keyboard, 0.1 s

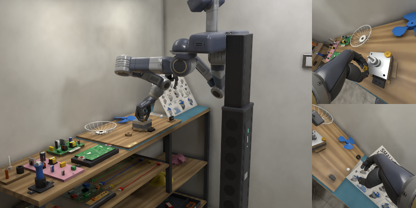R 88 434 2171, 0 100 0, -94 0 35, 29, tips 15 25 124, 24 69 125, 6 69 125, -10 41 66, -21 39 59. L -80 565 1902, 1 100 0, 98 -1 19, 12, tips 16 -34 124, 23 -62 125, 6 -60 124, -10 -40 61, -21 -40 55. Base. Camera 1476, 0 24 97, 100 2 0

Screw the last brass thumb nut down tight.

L> d1 e10 x12 thumb 0 -3 -1 index 0 1 -1 ring 0 -1 -2
